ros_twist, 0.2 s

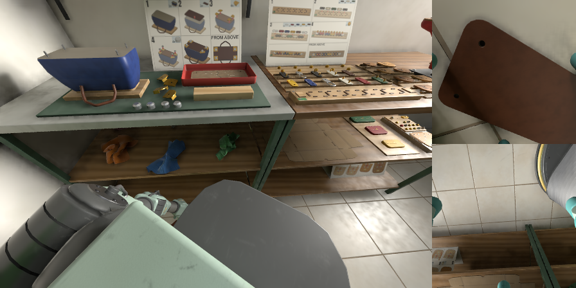R 329 -348 771, 0 0 -100, 0 100 0, 142, tips 0 -82 147, 71 41 147, -71 41 147. L 240 352 23, -1 0 -100, -73 -69 1, 142, tips 0 85 145, 74 -43 144, -74 -43 145. Base. Camera 92 40 1059, 60 35 -72, 50 -86 0

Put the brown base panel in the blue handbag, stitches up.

right_twist: {linear: {x: 0.000, y: 0.000, z: 0.000}, angular: {x: 0.00, y: 0.00, z: 0.00}}
right_gripper: {position: 0.142}
right_thumb: {thumb_x: 0.000, thumb_y: 0.000, thumb_z: 0.000}
right_index: {index_x: 0.000, index_y: 0.000, index_z: 0.000}
right_middle: {middle_x: 0.000, middle_y: 0.000, middle_z: 0.000}
left_twist: {linear: {x: -0.001, y: -0.002, z: -0.014}, angular: {x: 0.00, y: 0.00, z: 0.00}}
left_gripper: {position: 0.142}
left_thumb: {thumb_x: 0.000, thumb_y: -0.005, thumb_z: 0.002}
left_index: {index_x: 0.000, index_y: 0.000, index_z: 0.000}
left_middle: {middle_x: 0.006, middle_y: 0.003, middle_z: 0.001}
cmd_vel: {linear: {x: 0.000, y: 0.000}, angular: {z: 0.00}}
